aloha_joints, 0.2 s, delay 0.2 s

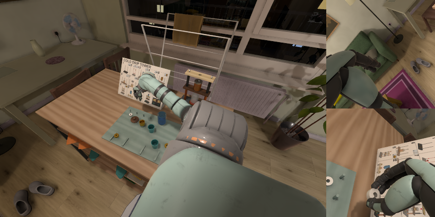R joints 9 42 16 81 55 -77 31, 451 -565 140, 1 0 -100, 92 -40 1, 15, tips 13 25 104, 20 52 106, 6 54 105. L joints 81 86 -47 106 119 -103 73, 461 318 527, 0 0 -100, -100 0 0, 81, tips 13 10 103, 18 -89 104, 3 -90 105. Torso joints 424. Base. Head -63 46. Camera 31 -72 698, 31 -62 -72, -89 -46 0
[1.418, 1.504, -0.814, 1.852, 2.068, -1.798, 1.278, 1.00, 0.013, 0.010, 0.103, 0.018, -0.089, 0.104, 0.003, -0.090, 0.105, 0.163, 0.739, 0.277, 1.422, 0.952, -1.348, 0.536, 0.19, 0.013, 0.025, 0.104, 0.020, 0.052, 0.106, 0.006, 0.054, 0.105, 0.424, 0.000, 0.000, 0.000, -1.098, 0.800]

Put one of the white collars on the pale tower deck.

[1.418, 1.504, -0.815, 1.852, 2.068, -1.798, 1.279, 1.00, 0.013, 0.010, 0.103, 0.018, -0.089, 0.104, 0.003, -0.090, 0.105, 0.039, 0.869, 0.445, 1.506, 1.121, -1.485, 0.588, 0.00, 0.014, 0.034, 0.102, 0.019, 0.047, 0.104, 0.005, 0.050, 0.104, 0.424, 0.000, 0.000, 0.000, -1.096, 0.799]
